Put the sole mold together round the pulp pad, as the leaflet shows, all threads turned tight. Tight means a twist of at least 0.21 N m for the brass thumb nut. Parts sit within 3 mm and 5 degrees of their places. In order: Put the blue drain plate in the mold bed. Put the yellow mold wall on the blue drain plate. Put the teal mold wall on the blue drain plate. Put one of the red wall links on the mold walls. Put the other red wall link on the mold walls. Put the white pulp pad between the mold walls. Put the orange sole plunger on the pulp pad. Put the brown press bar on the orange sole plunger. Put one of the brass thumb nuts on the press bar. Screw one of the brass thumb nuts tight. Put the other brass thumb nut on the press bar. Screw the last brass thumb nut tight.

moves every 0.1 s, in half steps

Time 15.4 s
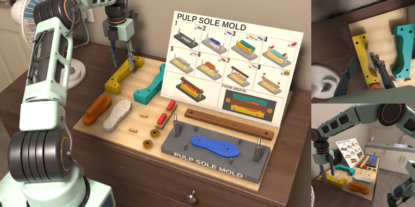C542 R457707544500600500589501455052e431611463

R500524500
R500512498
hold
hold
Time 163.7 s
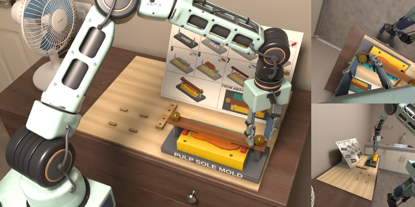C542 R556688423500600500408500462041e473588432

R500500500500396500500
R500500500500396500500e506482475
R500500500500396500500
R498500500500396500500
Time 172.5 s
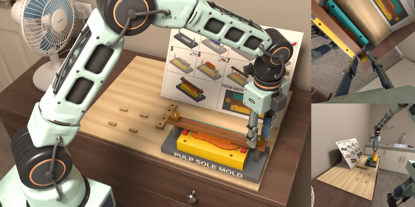C542 R556689423500600500582500557041e480577405

R500500500500466500500
hold
hold
hold
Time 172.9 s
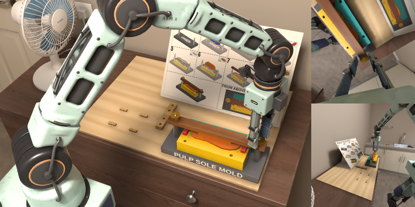C542 R556689422501600499572500569041e481576403

R500500500500524500478
R500500500500550500500
R500500500500578500500
R500500502500600500500
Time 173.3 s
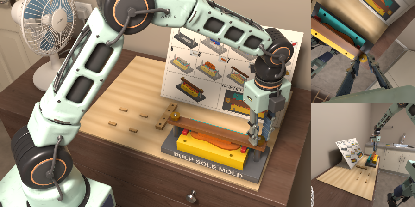C542 R557689423501600500595499532027e480577406

R496500499500610502500
R496500499500614502500e490506534
R496500499500612500500
R496500499498610500500
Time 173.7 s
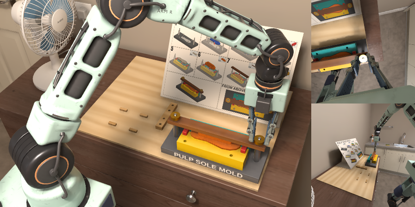C542 R557689423501600500592499460027e478578412

R496500499498612502500
R496500499500612502500
R496500499500612502500
R496500499498604502500
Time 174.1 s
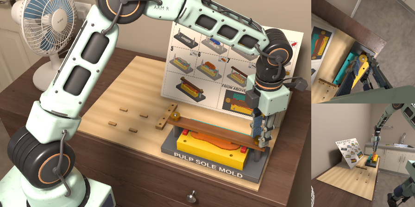C542 R557689423501600500524500403027e477580418

R496500499498586502500
R496500499500562500500
R496500499500544500500e493508519
R496500499500536502500
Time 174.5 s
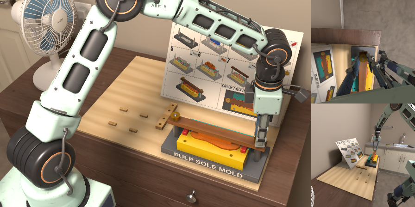C542 R557689423501600500480500402027e476582422

R496500499498534502500
R496500499498532502500
R496500499500532500500
R496500499500532500500
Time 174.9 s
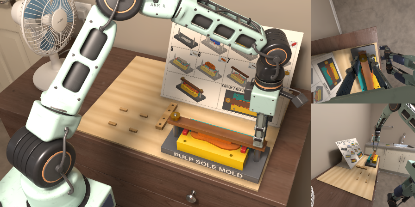C542 R557689423501600500457500410027e475583425

R496500499500532502500
R496500499500532502500
R496500499500532502500
R496500501498532502500
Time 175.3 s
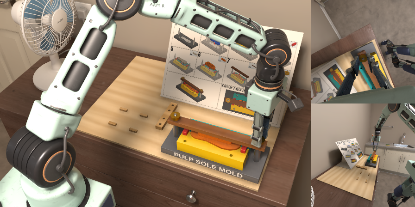C542 R557689423501600500436500423027e475584426

R496498501498534500500
R496500499500534500500
R496500499500534502500
R496498499500532502500
